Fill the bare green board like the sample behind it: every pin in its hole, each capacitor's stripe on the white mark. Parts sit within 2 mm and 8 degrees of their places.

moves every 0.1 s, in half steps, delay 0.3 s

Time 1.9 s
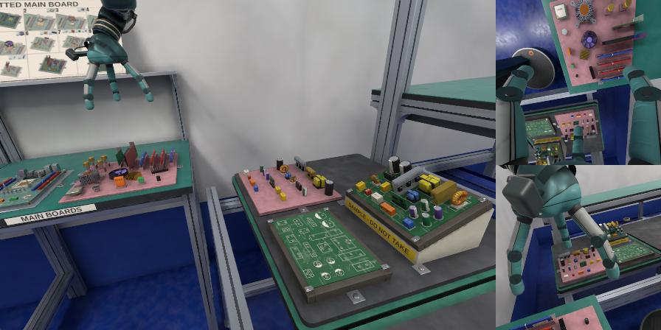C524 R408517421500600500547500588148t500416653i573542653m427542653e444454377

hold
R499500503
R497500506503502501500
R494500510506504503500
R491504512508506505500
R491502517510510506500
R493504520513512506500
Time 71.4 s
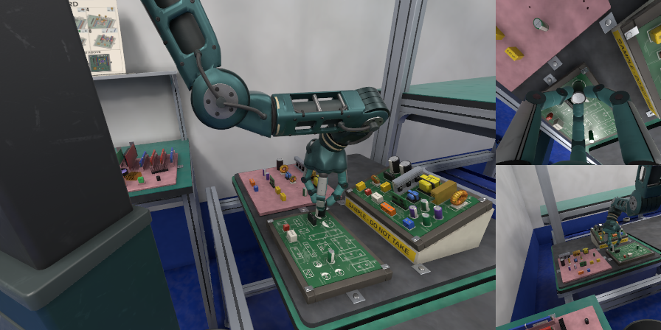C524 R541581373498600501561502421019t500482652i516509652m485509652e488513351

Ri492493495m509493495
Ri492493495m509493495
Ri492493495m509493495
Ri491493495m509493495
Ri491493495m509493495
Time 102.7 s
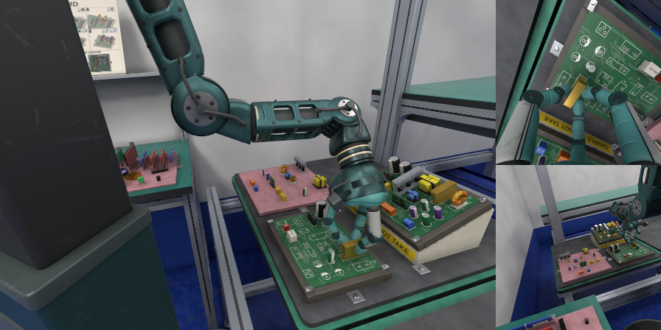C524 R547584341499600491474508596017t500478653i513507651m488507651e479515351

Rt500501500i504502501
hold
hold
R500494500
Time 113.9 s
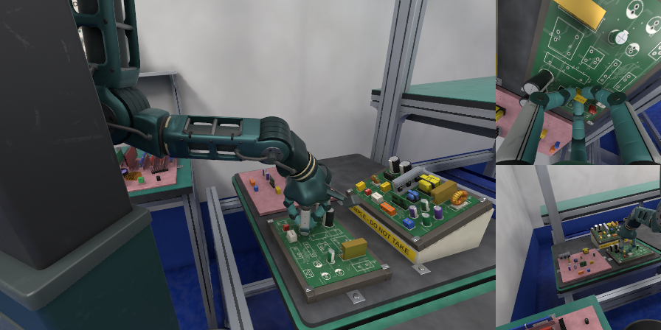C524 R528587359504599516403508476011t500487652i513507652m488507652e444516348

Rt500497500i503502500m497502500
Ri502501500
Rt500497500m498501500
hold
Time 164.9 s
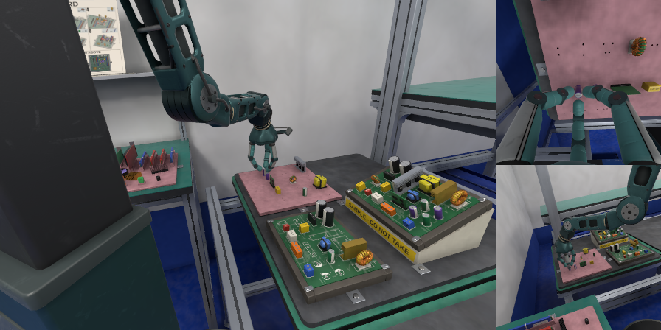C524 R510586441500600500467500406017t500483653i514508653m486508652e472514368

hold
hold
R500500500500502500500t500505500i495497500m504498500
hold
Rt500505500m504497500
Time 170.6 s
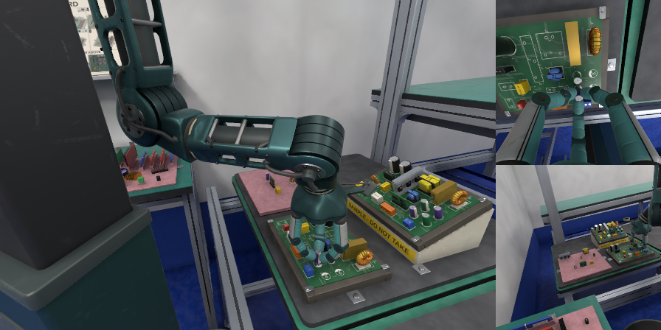C524 R528584335504600497464499407008t500488652i511506652m489506652e460517348

R500502500
R500504500t500506497i491495495m508496496
R500504500t500502499i497498499m503499499
Rt500499500i501500500m499500500
Rt500499500i501501500m499501500
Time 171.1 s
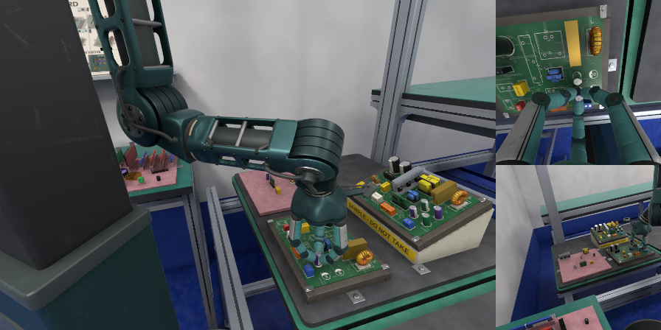C524 R528585335504600497463499407008t500488652i511506652m489506652e460517348

Rt500498500i501501500m498501500
Rt500498500i502501500m498501500
Rt500497500i502501500m498501500
hold
hold
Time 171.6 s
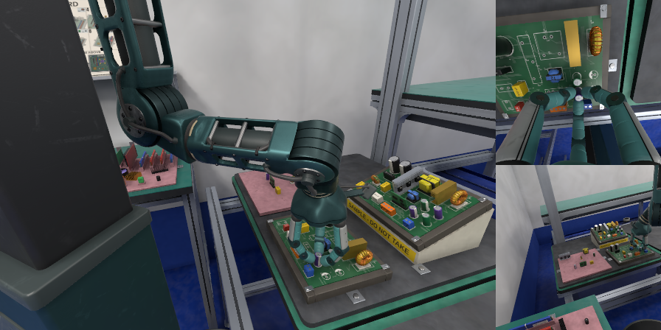C524 R528585335504600497463499407013t500486652i513507653m487507652e460517348

Rt500499500m499501500
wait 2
R500492500t500495500i505503499m496503500
R501482502t500490500i509505499m491505500
R504466512500496500500t500486500i513507500m488507500
R508454525500494500500
R517456554501488502500
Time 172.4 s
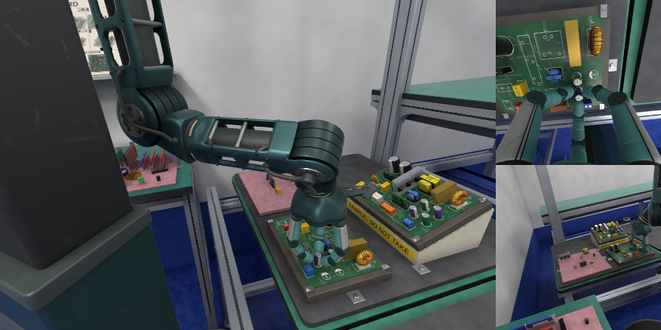C524 R528585335504600497464499407019t500482653i515509653m485509652e460517348

R525468584501482502500
R535484608501476502500
R541494623501472502500
R543500631502470504500
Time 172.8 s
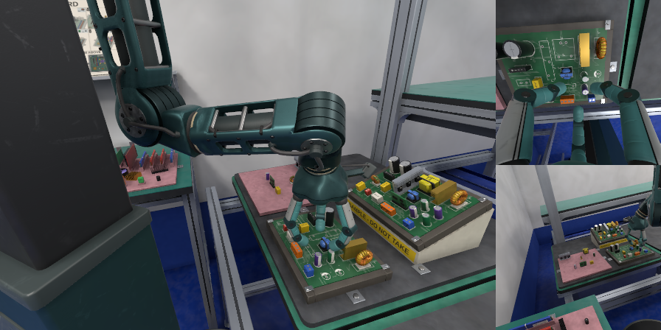C524 R530576341504600498468499405046t500468653i527516653m473515652e460517348

R541500632502470504500
R541500632503470501500
R541502632503470501500
R541504632504470503500
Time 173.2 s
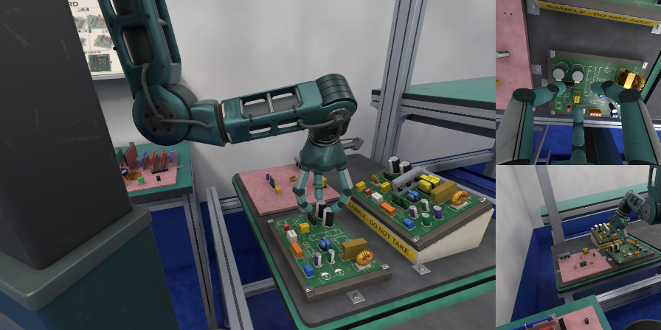C524 R538574366502600498487498401047t500468653i528516653m473516652e468517348

R541510627504472503500
R536520610503474501500
R529530586503480501500
R517526554503488501500
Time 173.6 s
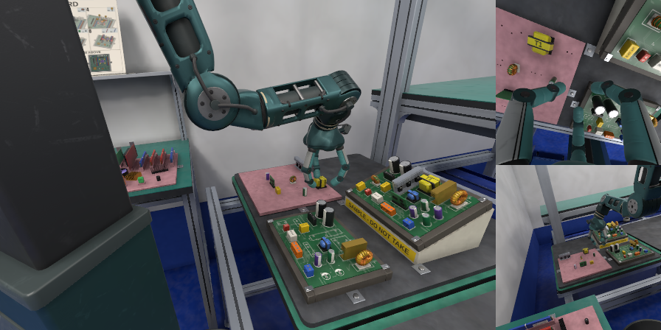C524 R546575394501600498509498400047t500468653i528516653m473516652e485513356

R509518527502494499500
R505510509
R501506502
R500504500
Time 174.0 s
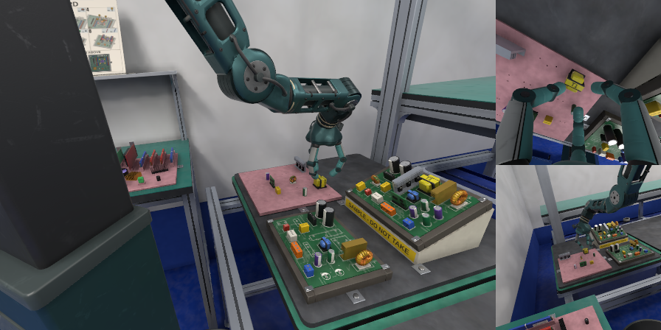C524 R552580413499600499524499403047t500468653i528516653m473516652e500505367

hold
hold
hold
hold
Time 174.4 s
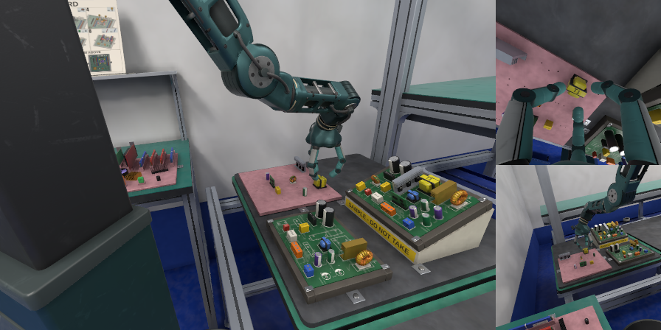C524 R552581414500600500525500403047t500468653i528516653m473516652e501504369

R500504500
R500510500
R501516502
R500518500
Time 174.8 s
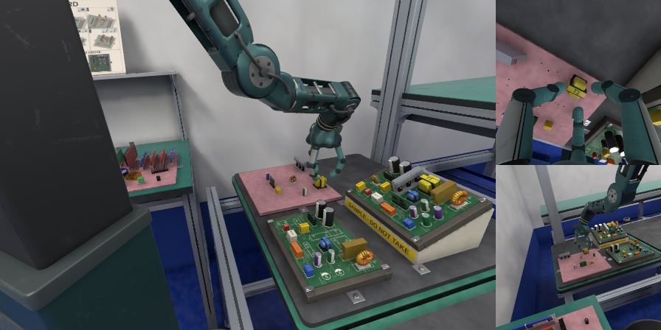C524 R553582414500600500525500403047t500468653i528516653m473516652e501504369

R500514500
R500510500
hold
hold
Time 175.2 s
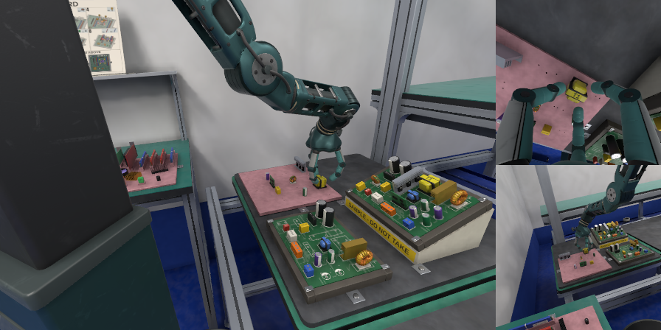C524 R553585414500600500525500403047t500468653i528516653m473516652e502503369

hold
Rt500505500i495497500m504498500
hold
Rt500505500i495497500m504498500
Ri495497500m504497500
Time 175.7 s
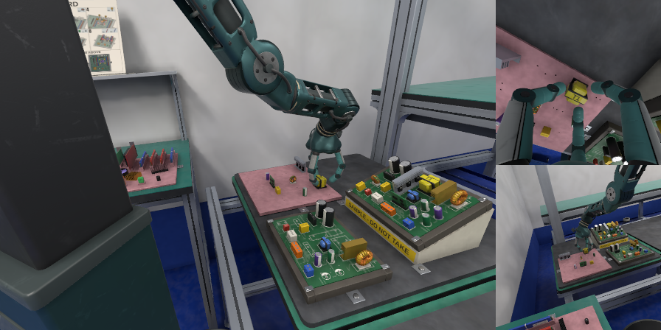C524 R553586414500600500525500403047t500468653i528516653m473516652e503503370

Rt500503499i496498498m503498499
Rt500506498i492496497m507496497
Rt500509496i489493494m511493494
Rm511493495
R500496500
R500492500
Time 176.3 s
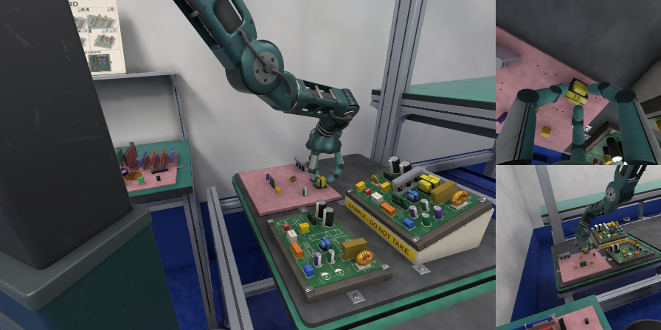C524 R553586414500600500525500403038t500473652i523513653m476514652e503503370

R500490500
R500486500
R500486500
hold
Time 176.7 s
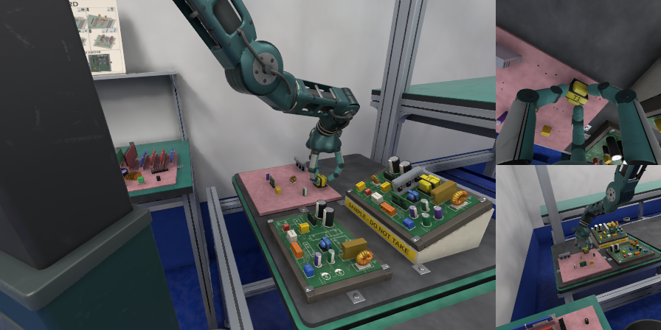C524 R553585415500600500525500403036t500474652i522513652m477514652e503503369

hold
hold
R499492494
R497482481
R494464454
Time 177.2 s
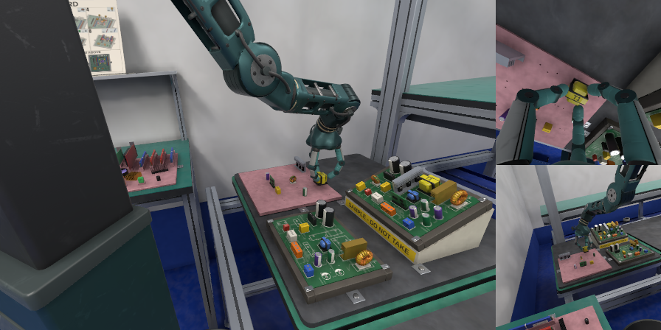C524 R553583415500600500525500403036t500474652i522513652m477514652e502504369

R493446425
R489438395497500499500
R485442375496500500500
R485462366494502501500
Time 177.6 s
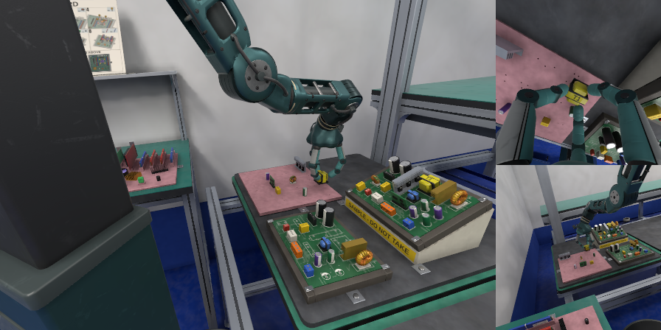C524 R552579410500600500525500403036t500474652i522513652m477514652e498506365

R486482363494502501500
R487498365
R487506370496500500500
R487524383494500501500
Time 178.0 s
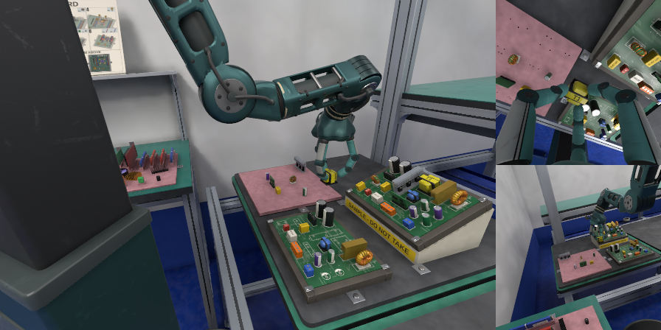C524 R550568385501600498524498403036t500474652i522513652m477514652e489512354

R488540403
R492550437496500500500
R497550468
R501538488
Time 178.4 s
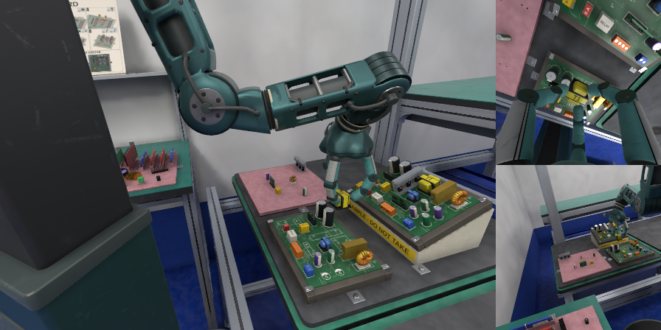C524 R547569358501600495524495403036t500474652i522513652m477514652e484514347

R501522497
R500512500
R500506500
R500502500
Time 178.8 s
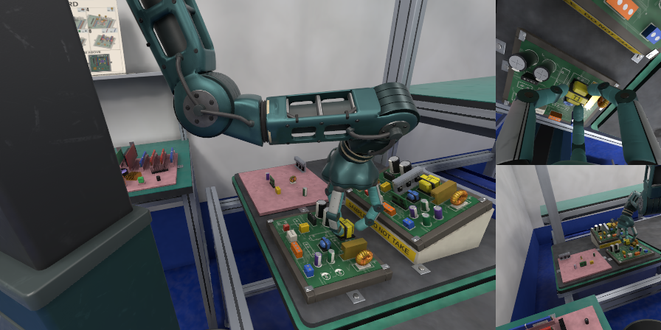C524 R546579348501600494524494403036t500474652i522513652m477514652e484514344

R500500500
hold
hold
hold
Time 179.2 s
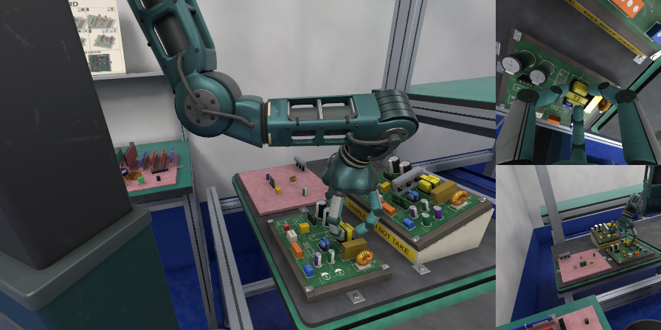C524 R546581348501600493524493403036t500474652i522513652m477514652e485514344

R500502500
R500504500
R500504500
R500504500
R500506500
R500506500
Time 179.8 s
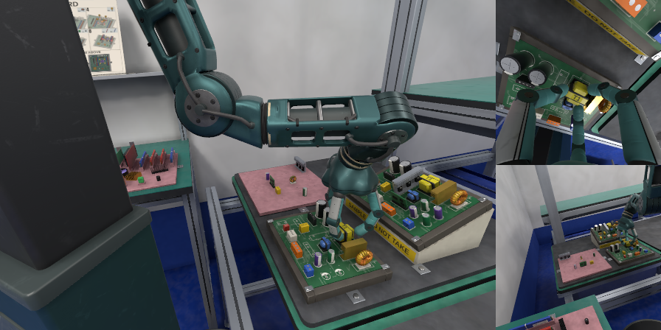C524 R546581348501600493524493403036t500474652i522513652m477514652e485514344

R500504500
hold
hold
R500500500
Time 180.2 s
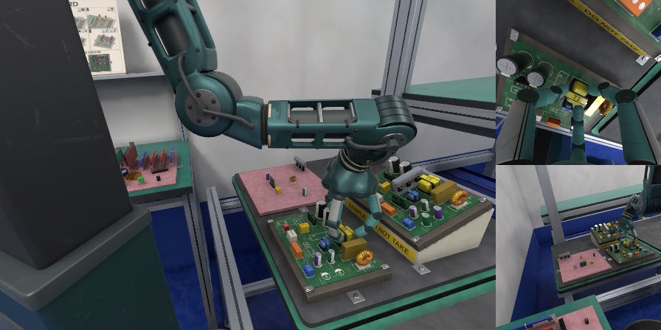C524 R546583348501600493524493403036t500474652i522513652m477514652e485514344

R500502500t500506498i492496497m508495497
Rt500502499i497499499m503498499
Rt500499500i501500500m499500500
Rt500499500m499501500
Rt500498500i501501500m499501500
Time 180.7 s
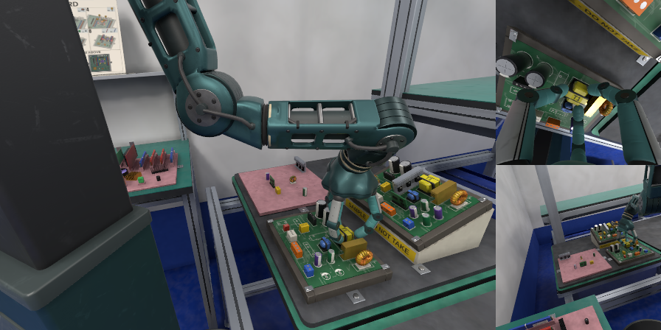C524 R546583348501600493524493403037t500474652i523513652m476514652e485514344

Rt500497500i502501500m498501500
Ri502501500
hold
Rt500499500i502501500
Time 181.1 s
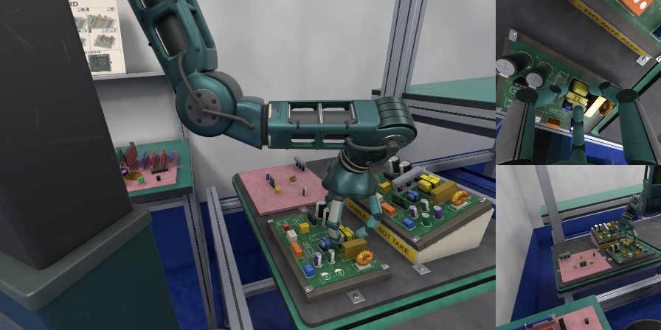C524 R546583348501600493524493403041t500472652i524514652m474515652e485514344

Rt500499500i502501500
Rm499501500
Rt500499500
hold
R500498500
R500492500
R498482501501502502500
R497466511
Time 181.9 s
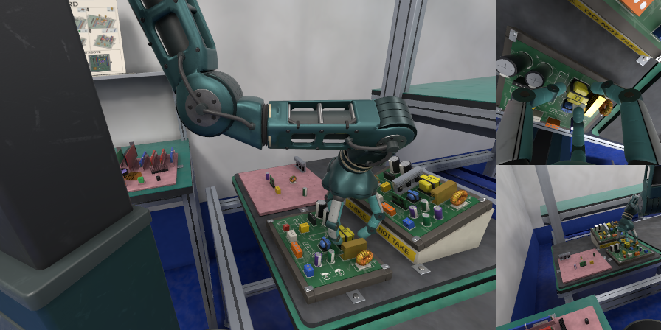C524 R546583348501600493524493403047t500468652i527516652m472516652e485514344

R496454527502504499500t500502501i498499500m502499500
R490458559502510499500t500507501i493496500m507496500
R486472591502516499500t500511500i490494500m510494500
R482486617504518500500t500512500i489494500m510494500
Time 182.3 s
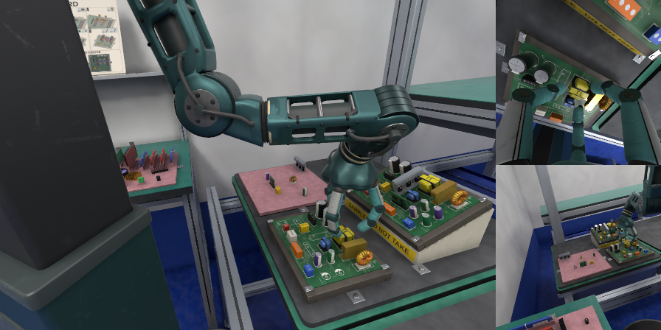C524 R546578350500600494523494403047t500468652i527516652m472516652e484514344

R481498629506520499500t500503499i497498499m503498499
R479512634506522499500t500506498i493496497m507496497
R480524632506522499500t500503500i497499500m503498500
R483536615506520499500t500503499i496498499m503498499
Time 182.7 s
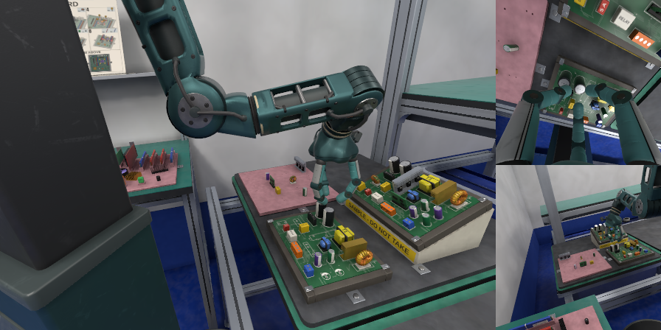C524 R542573370500600496511496401025t500480653i518510653m482511653e479515349

R487544592504516500500t500504499i494497498m505497498
R492536558504510500500t500499500i501500500m499501500
R497522529t500502500i498499500m502499500
R500512509t500498501i503502502m498501502
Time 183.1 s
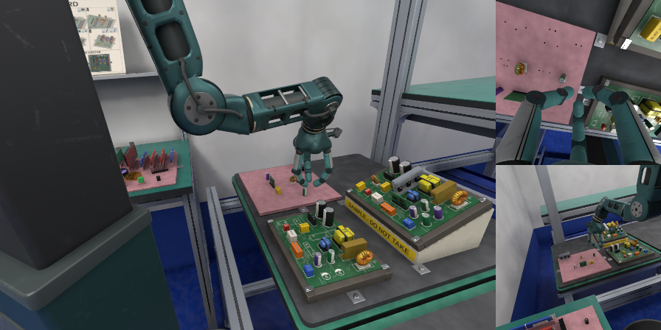C524 R538578396500600498496498400016t500483651i514508651m485508651e477515354

R501508502t500501500i499500500m501500500
Rt500504499i495497498m505497498
Rt500499501i502501501m499500501
hold
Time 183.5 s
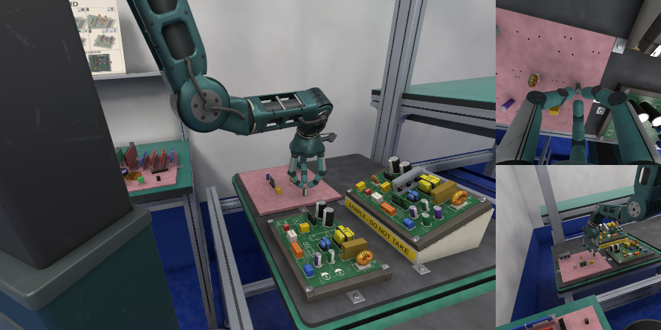C524 R538583403500600500493500400015t500484652i513507652m486508652e478515356

hold
hold
R500506500
R500512500
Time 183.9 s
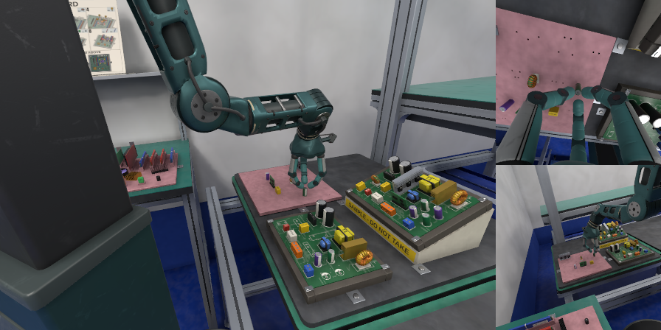C524 R538583402500600500493500400015t500484652i514508652m486508652e478515356

R500516500
R500518500
R500514500
R500508500
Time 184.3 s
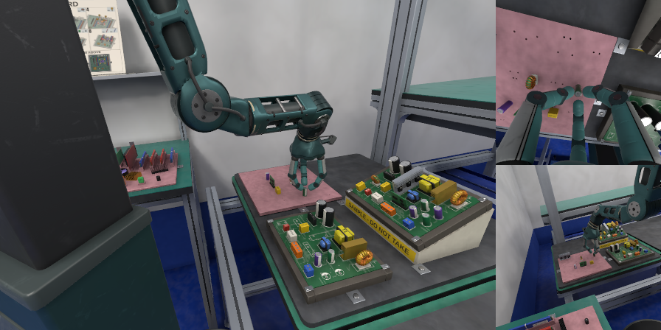C524 R538585402500600500493500400017t500483653i515508652m486508652e478515356

R500504500
hold
R500500500
Rt500503500i498499500m502499500
